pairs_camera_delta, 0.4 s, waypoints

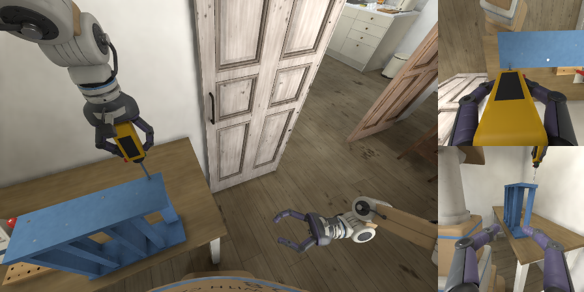R 183 252 532, -100 3 -4, -4 -77 64, 39, tips 0 -27 146, 0 28 146. L -207 8 429, 0 68 73, -92 28 -27, 34, tips 0 25 145, 0 -26 146. Base. Camera 814, 0 -67 -75

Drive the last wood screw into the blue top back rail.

R: position x=+0 y=+0 z=+0 rotation rx=-0.1 ry=+0.0 rz=+0.0 grip=-1 index index_x=+0 index_y=+0 index_z=+0 | L: position x=-2 y=+9 z=+11 rotation rx=+0.4 ry=+0.4 rz=+1.1 grip=-15 thumb thumb_x=+0 thumb_y=-37 thumb_z=-19 index index_x=+0 index_y=+52 index_z=-32 | base forward=+0 left=+0 turn_left=+0.0
